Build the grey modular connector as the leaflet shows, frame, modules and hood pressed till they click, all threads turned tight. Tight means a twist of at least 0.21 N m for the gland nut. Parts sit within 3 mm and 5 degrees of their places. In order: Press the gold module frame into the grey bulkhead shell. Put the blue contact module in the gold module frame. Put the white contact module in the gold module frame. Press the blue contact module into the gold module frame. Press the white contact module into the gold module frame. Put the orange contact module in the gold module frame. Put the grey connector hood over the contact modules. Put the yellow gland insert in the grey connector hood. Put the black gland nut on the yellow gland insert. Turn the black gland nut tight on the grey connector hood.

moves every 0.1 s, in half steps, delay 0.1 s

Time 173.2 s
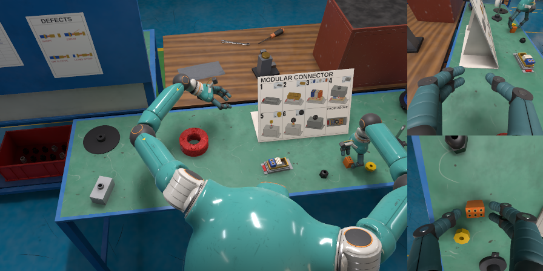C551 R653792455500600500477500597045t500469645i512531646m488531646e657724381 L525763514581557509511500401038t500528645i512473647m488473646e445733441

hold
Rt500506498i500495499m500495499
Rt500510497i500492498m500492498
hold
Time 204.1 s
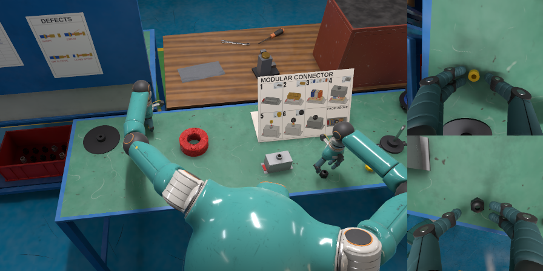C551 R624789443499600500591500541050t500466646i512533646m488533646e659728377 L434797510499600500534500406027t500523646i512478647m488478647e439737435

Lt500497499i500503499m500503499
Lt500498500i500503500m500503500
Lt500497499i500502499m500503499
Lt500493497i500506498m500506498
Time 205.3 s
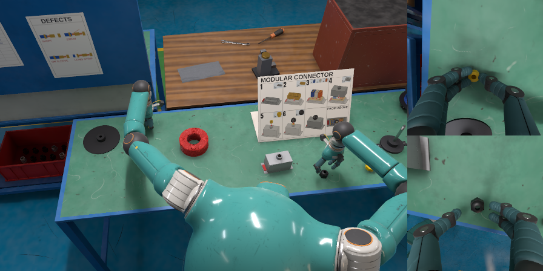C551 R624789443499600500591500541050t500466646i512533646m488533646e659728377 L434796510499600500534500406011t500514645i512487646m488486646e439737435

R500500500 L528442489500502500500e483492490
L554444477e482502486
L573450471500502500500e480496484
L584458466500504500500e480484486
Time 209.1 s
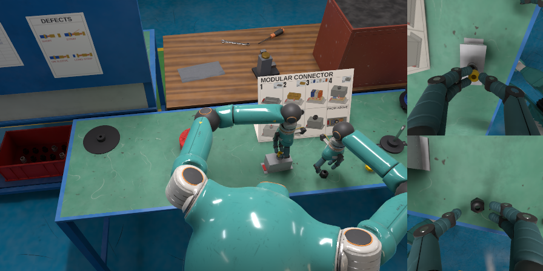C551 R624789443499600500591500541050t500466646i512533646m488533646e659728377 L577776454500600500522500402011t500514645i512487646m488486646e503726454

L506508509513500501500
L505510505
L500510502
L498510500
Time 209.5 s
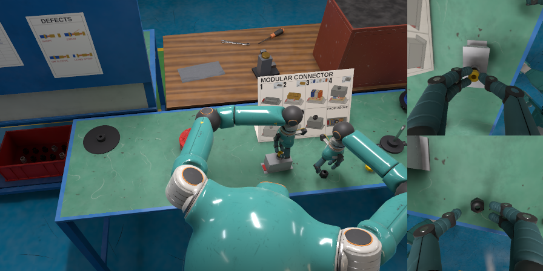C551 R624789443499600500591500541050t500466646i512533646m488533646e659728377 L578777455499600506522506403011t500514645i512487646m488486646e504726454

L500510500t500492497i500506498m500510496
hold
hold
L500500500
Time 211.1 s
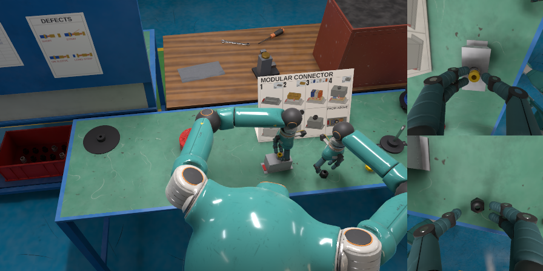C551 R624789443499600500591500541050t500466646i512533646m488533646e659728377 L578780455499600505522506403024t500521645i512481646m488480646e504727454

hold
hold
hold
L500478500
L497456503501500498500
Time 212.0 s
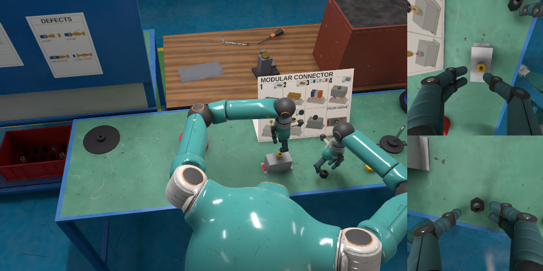C551 R624789443499600500591500541050t500466646i512533646m488533646e659728377 L575767460512599508521506402028t500523645i512478646m488478647e497722456

L448460570504506464500
L447464574504506464500
L446468578504504464500e403516479
L444470579504504464500
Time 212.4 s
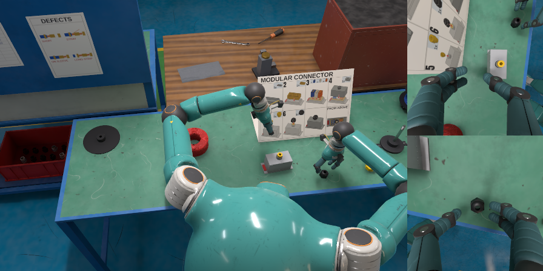C551 R624789443499600500591500541050t500466646i512533646m488533646e659728377 L564758475538592510517504402028t500523645i512478646m488478647e474722455

L444472579504506464500
L446472578504506464500
L447474574504506462500
L451476571504504464500
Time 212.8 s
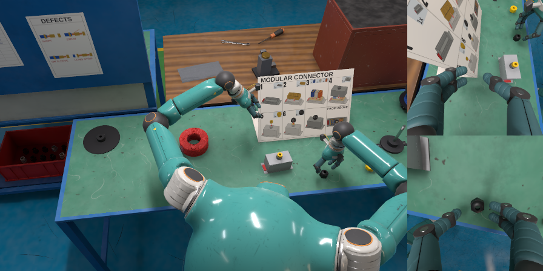C551 R624789443499600500591500541050t500466646i512533646m488533646e659728377 L553752492561578510514502401028t500523645i512478646m488478647e457726449

L459482561503504469500
L468488547501504471500
L480492529501504477500
L489496515500502484500
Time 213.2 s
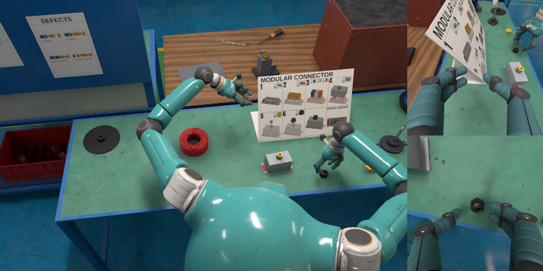C551 R624789443499600500591500541050t500466646i512533646m488533646e659728377 L545748504578562509511500401028t500523645i512478646m488478647e451731445

L495498505
hold
hold
hold
hold
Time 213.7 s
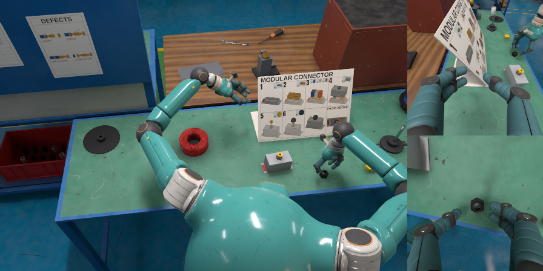C551 R624789443499600500591500541050t500466646i512533646m488533646e659728377 L544747505581558508511500401028t500523645i512478646m488478647e451733444

hold
R504510499500502498500
R510522498
R508530498
R504532501
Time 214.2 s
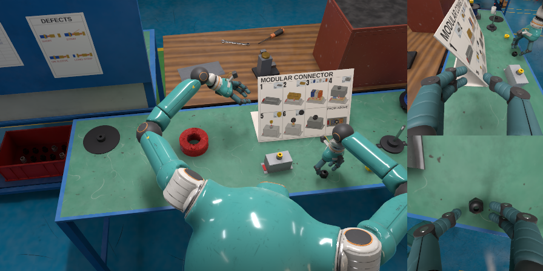C551 R625792443500600500591500541050t500466646i512533646m488533646e659729377 L544747505581558509511500401028t500523645i512478646m488478647e451733444

R502530500
R500522500
R500512500
R500504500
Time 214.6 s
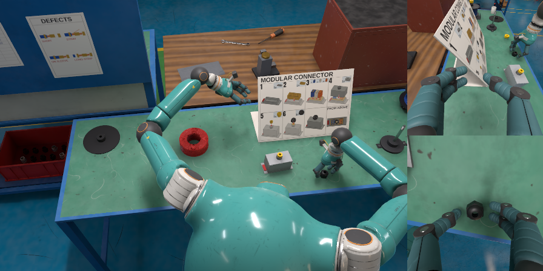C551 R626798443500600500591500541050t500466646i512533646m488533646e658732377 L544747505581558509511500401028t500523645i512478646m488478647e451733444

hold
Rt500504500i500496500m500496500
Rt500512500i500488500m500489500
Rt500512500m500489500
Rt500504500i500493500m500493500
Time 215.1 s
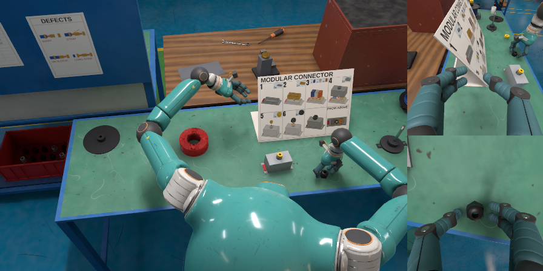C551 R626798443500600500591500541042t500470646i512529646m488529646e658732376 L544747505581558509511500401028t500523645i512478646m488478647e451733444

Rt500504499
Rt500508498i500495499m500495499
Rt500512496i500493498m500492498
Ri500493498
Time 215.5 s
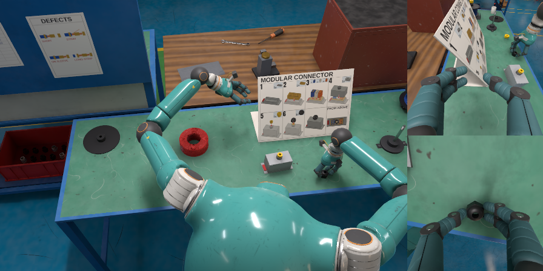C551 R626798443500600500591500541028t500478645i512522646m488523646e658732376 L544747505581558509511500401028t500523645i512478646m488478647e451733444

Ri500492498m500491498
hold
hold
R496480501500496500500m500491497e503482503 L505494485501500498500t500509500i500491500m500491500
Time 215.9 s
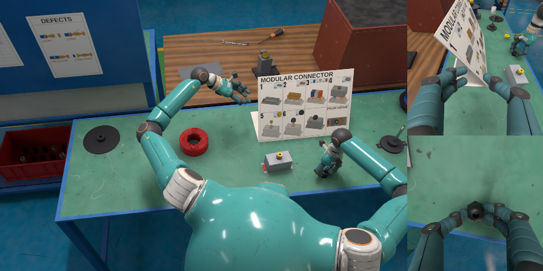C551 R626798443500600500591500541026t500479645i512522646m488522646e658732377 L544747505581558509511500401028t500523645i512478646m488478647e451733444

R488458503500490500500 L509494467501498496500t500518500i500483500m500482500
R471440507500480500500t500508498i500494498m500492498 L512510448501496496500t500523500i500477500m500477500
R453436511500474500500t500506499i500495499m500494499 L517536432501496496500
R436436517500468500500 L522550425501496494500
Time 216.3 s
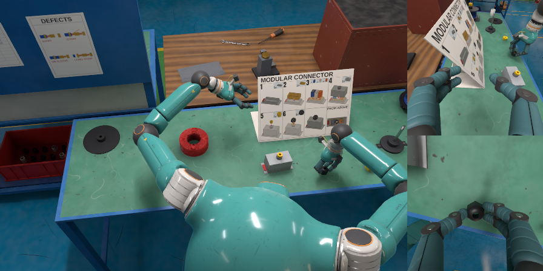C551 R623790444500600500588500548026t500479645i512521646m488522646e658728378 L546747499582556510512500401058t500539645i512463647m488463647e446734442

R424442520500466500500t500507498m500494498 L521556421499496494500
R419450521498466500500 L521558421499496494500m500498500
R417454521500464500500 L521560423501496496500
R417460521500464500500 L520562426501498496500
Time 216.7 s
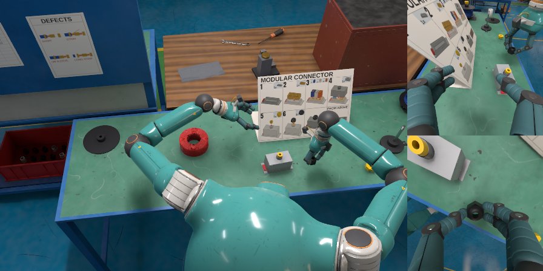C551 R607777448500600500573500568026t500478645i512521646m488522646e651722388 L550759482584552513516500401077t500548645i512454646m488454647e439740434

R417466521500466500500 L520562426501498496500
R419474521500466500500 L520564426501496494500
R423482520500464500500e441480538 L518564428501496494500
R436496517500468500500 L516560437
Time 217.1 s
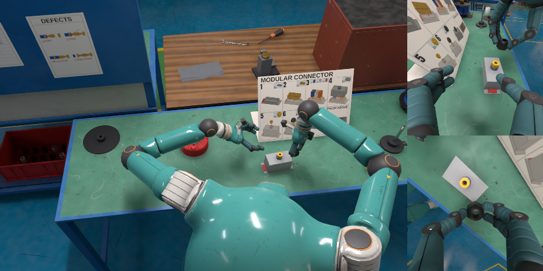C551 R589770453500600500553500585026t500478645i512521646m488522646e638718397 L555772465586549516518500402077t500548645i512454646m488453647e436749427

R450508514502474500500 L514552447501498498500
R469522509500480500500 L512544464501496496500
R485528506500482500500 L507536476
R495520503500470502500 L504522489
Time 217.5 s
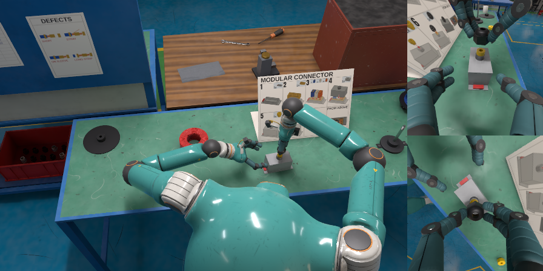C551 R578771456500600500534500594026t500478645i512521646m488522646e629718402 L558784454587546518520500402077t500548645i512454646m488453647e437760418

R500508500500450502500 L501510496
R500502500500426500500 L500504500
R500500500501408498500
R500498500502400500500e502488501
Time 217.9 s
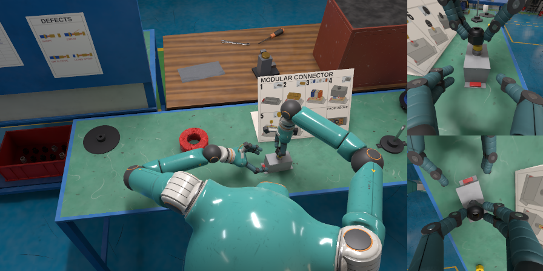C551 R577774456500600500498500600026t500478645i512521646m488522646e629719402 L558787452587546518520500402077t500548645i512454646m488453647e437762416

R502500500500398500500t500509497i500494498m500493498
R502500500500398498500t500510497i500493498m500492498
R500500500500398498500
R498500500500396500500 L500500500
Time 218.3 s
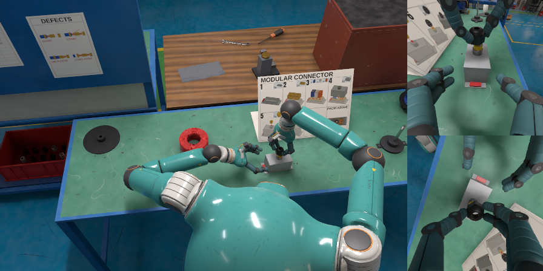C551 R577774456500600500430500571026t500478645i512521646m488522646e629717402 L558787452587546518520500402077t500548645i512454646m488453647e437762416

R500500500500396500500m500491498
R502500500500398498500e500488500
R500500500500398498500
R500498500500398500500
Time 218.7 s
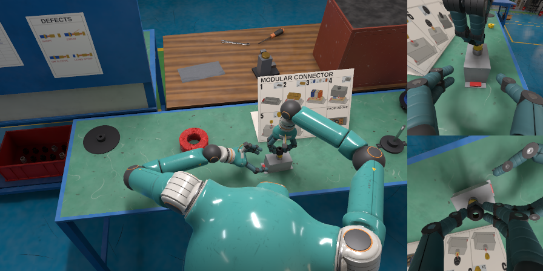C551 R577774456500600500400500502025t500479645i512521646m488522647e629716402 L558787452587546518520500402077t500548645i512454646m488453647e437762416

R500502498498398500500
R500500500500398500500
R500500500500402500500 L500500500
R500500500500426500500e500490502
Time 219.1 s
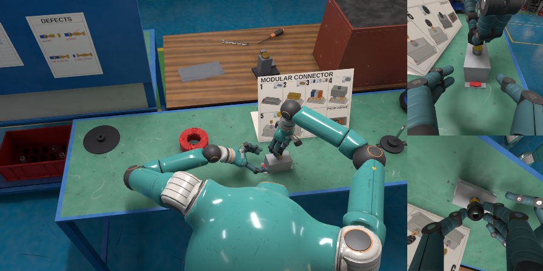C551 R577774456500600500426500432025t500479645i512521646m488522647e629715402 L558787452587546518520500402077t500548645i512454646m488453647e437762416

R500500500500454500500
R500500500502478500500t500508497i500495498m500492497
Rt500506498i500496499m500494498
R500500500
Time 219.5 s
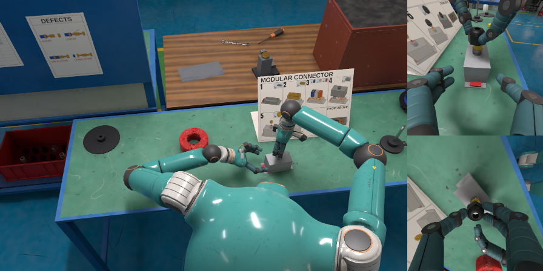C551 R577774456500600500458500409025t500479645i512521646m488522647e629714403 L558787452587546518520500402077t500548645i512454646m488453647e437762416

hold
hold
L508510500t500497500i500502500m500503500
L516520500t500493500i500505500m500505500
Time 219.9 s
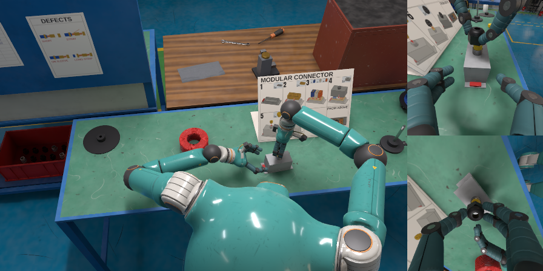C551 R577774456500600501458501409026t500478645i512521646m488522646e629714402 L558787452587546518520500402077t500548645i512454646m488453647e437762416

L523524501t500498500i500502500m500502500
R500500500500498500500 L525524502500500502500m500501500
L523518503
L521508503
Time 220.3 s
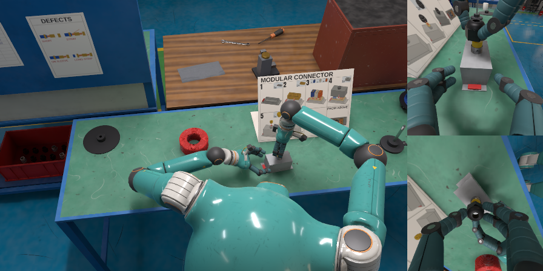C551 R577774456500600501459500409026t500478645i512521646m488522646e629714403 L563792452587546518520501402071t500544645i512456646m488456647e442766416

L513504503
hold
hold
Lt500496500i500504500m500504500
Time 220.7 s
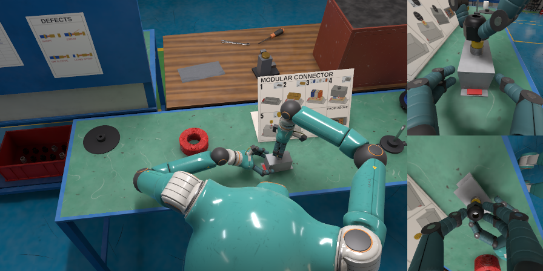C551 R577774456500600501459501409026t500478645i512521646m488522646e629714403 L566793453587547518520501402071t500545645i512456646m488456647e445768417

Lt500488500i500512500m500512500
Lt500488500i500512500m500512500
Lt500495500i500504500m500503500
Lt500483496i500512498m500512497
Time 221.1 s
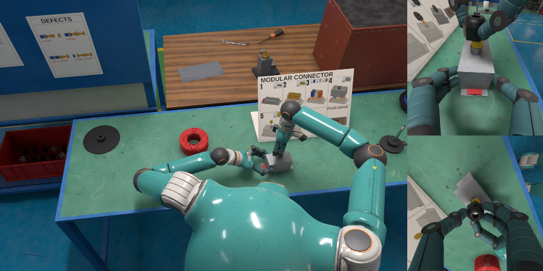C551 R577774456500600501459501409026t500478645i512521646m488522646e629714403 L566793453587547518520501402053t500536645i512466646m488466647e445768417

Lt500468489i500524494m500524493
Lt500459482i500532490m500532490
Lt500462484i500530491m500530491
Li500531491m500531491
Lt500465487i500529492m500529492
Lt500466488i500528492m500528492
Rt500508498i500495499m500493498 Lt500468489i500527493m500527493
R505508495500500502500t500509497i500494498m500491497 Lt500469489i500526493m500526493
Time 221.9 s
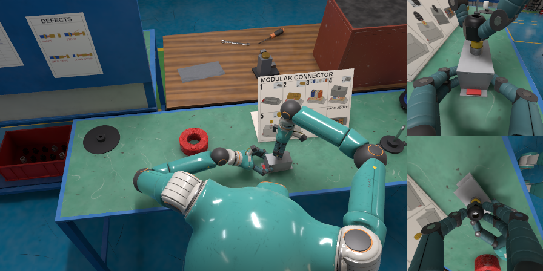C551 R577774456500600501459501409026t500478645i512521646m488522646e629714403 L566793453587546518520501402049t500533645i512467646m488467646e445768417

R507516488t500510497
R506516490502500501500i500493498 Li500525493m500525493
R503512497 Lt500470490
R500510500t500511496i500493498m500490497
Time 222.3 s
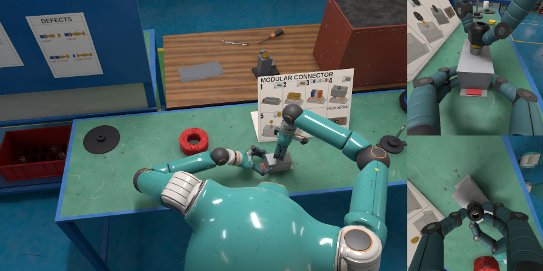C551 R578776455499600502459501409025t500479645i512520646m488521646e632716401 L566793453587547518520501402049t500533644i512467646m488466646e445768417

R500510500498502500500t500512496i500493498m500488496
R500508498500508500500t500513496m500486496
R500510498500516500500i500493498
R500510498500532500500m500485495
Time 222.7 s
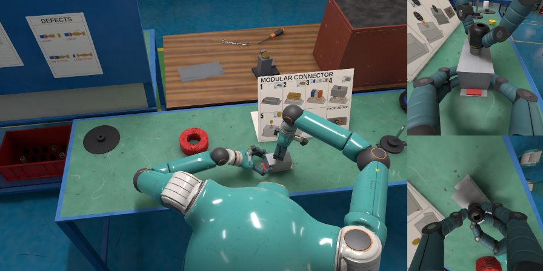C551 R578777455499600503455502411023t500480645i512518645m488522646e632716401 L566793453587546518520501402049t500533644i512467646m488466646e445768417

R500506500500550502500
R500506498499576502500
R500504500497598503500
R498504500497606503500i500497499m500484495
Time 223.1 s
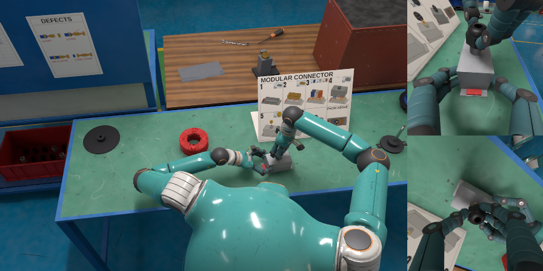C551 R578778455499600503421501439021t500481645i512516645m488522646e632718401 L566793453587547518520501402049t500533645i512467646m488466646e445768417

R500504500499608504500e500506500
R500504498499608504500
R502504500499608502500
R500500500499606502500
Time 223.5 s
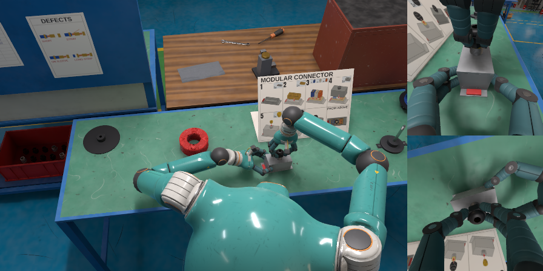C551 R578778454499600503401498515021t500481645i512516645m488522646e632719401 L566793453587547518520501402049t500533644i512467646m488466646e445768417

R500498500499606504500
R500500500499608504500t500511496i500498500m500485495e500506498
R500500500499608504500
R500500500499608502500
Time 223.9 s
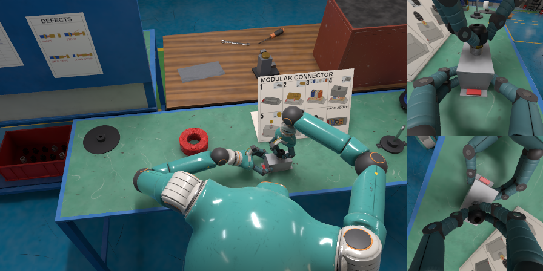C551 R578778454499600503442497581021t500481645i512516645m488522646e632722400 L566793453587547518520501402049t500533645i512467646m488467646e445768417

R500502500499606502500t500510496i500499499
R500502500499606504500t500509497m500487496
R500500500499608504500i500499500e500508498
R500500500499608504500t500510496m500485495
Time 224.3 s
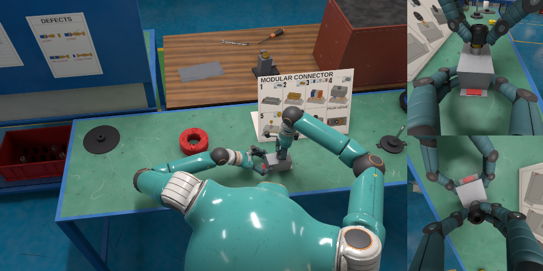C551 R578778454499600503518497598022t500481645i512516645m488522646e631724400 L566793453587547518520501402049t500533644i512467646m488467646e445768417

R500500500499608502500
R500502500499608502500
R500500500499606504500
R500500500499606504500e498512499
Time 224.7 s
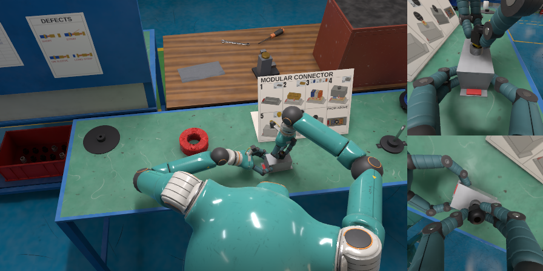C551 R578778455499600503583499556022t500481645i512516646m488522646e631727400 L566793453587547518520501402049t500533645i512467646m488467646e445768417

R500500498499608502500
R500500500499608502500
R500502500499602504500
R500502500499576502500
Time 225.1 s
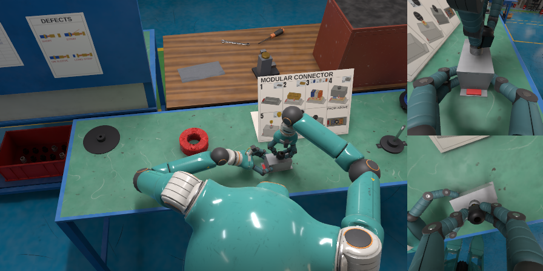C551 R578778454499600503598502479022t500481645i512516646m488522646e630730399 L566793453587547518520501402049t500533645i512467646m488467646e445768417

R498500500500546502500t500507498m500489497e498502500
R498500500500522500500t500503499i500499500m500496499
R500500500500508500500t500499500i500501500m500501500
R500500500t500498500i500503500m500502500
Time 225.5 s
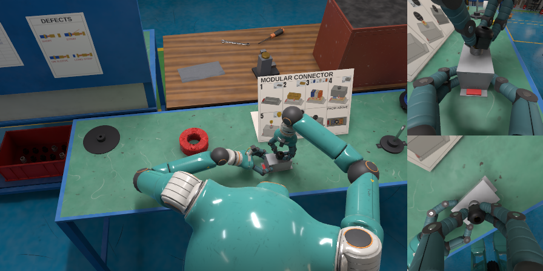C551 R578779455499600503587502450023t500480645i512516646m488523647e629732399 L566793453587547518520501402049t500533645i512467646m488467646e445768417

Rt500497500i500504500m500503500
Rt500496500i500505500m500504500
Rt500493500i500509501m500506500
Rt500494500i500508501m500503500
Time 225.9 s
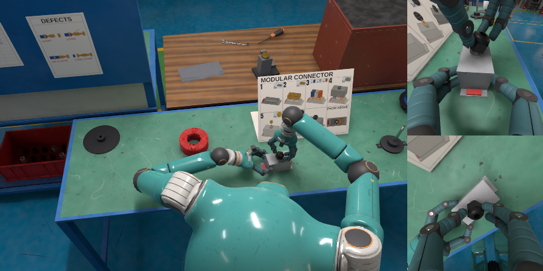C551 R578779455499600503587502450031t500476645i512521646m488527647e629732399 L566793453587547518520501402049t500533645i512467646m488467646e445768417

Rt500495500i500506501
Rt500498500
Ri500502500
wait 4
R499502504496500499500
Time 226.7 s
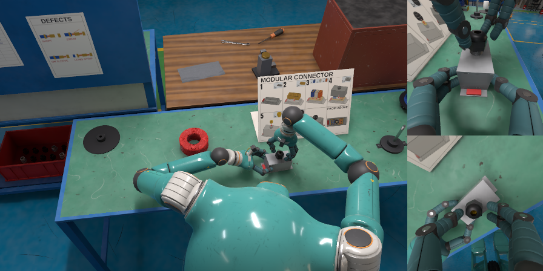C551 R578779455499600503587502450042t500470645i512529647m488529647e629732399 L566793453587547518520501402049t500533645i512467646m488467646e445768417

R499504506493496497500
R499504504495476497500
R500502502500452498500
R500500500500426500500
